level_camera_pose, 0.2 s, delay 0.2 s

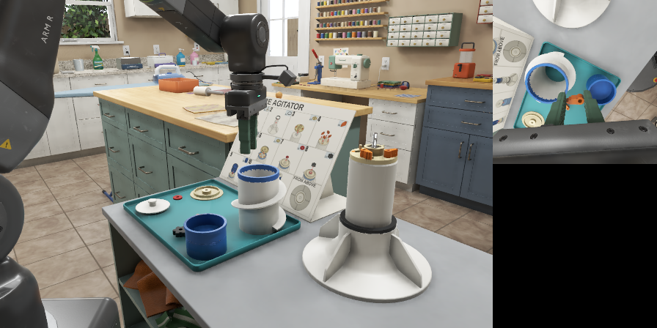R 0 213 772, 0 100 1, -36 0 -93, 27. Base. Camera 437, -1 31 95, 100 2 0
R500553443500600501464500407027 B500500500

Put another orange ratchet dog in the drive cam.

R525537435500600500490500400023
